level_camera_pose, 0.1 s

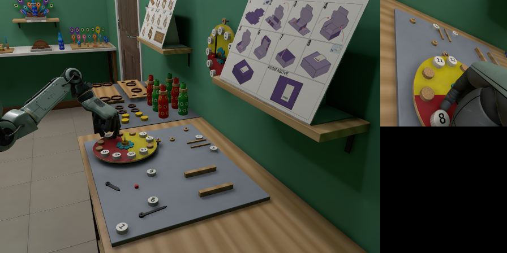R -327 551 1120, 0 100 0, 97 0 -25, 20, tips 19 30 148, 20 82 150, 8 54 76, -14 51 67. Base. Camera 610, 1 42 91, 100 -2 0
R418638530500600500597500475020t500500500i500500500m500500500r500500500 B500500500

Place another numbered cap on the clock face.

R418635530i499500500m500499506r500499505
